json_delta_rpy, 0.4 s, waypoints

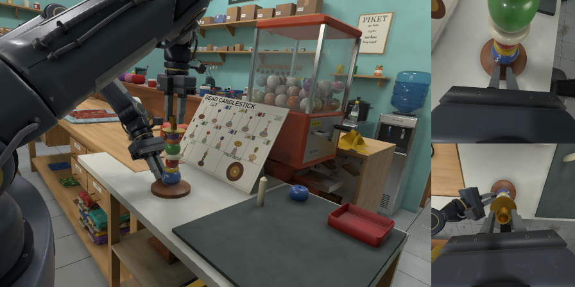R 515 85 221, 0 0 -100, 16 -99 0, 36. L 505 130 34, 14 -64 -76, -98 -21 0, 13. Base. Camera 103 -543 355, 66 71 -26, 75 -66 9

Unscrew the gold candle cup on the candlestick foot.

{"right": {"position": {"x": -0.9, "y": 0.4, "z": 1.6}, "rotation": {"roll": 0.0, "pitch": 0.0, "yaw": -49.1}}, "left": {"position": {"x": 0.1, "y": -0.2, "z": -7.7}, "rotation": {"roll": 0.5, "pitch": 0.1, "yaw": 0.2}}, "base": {"forward": 0.0, "left": 0.1, "turn_left": 0.0}}
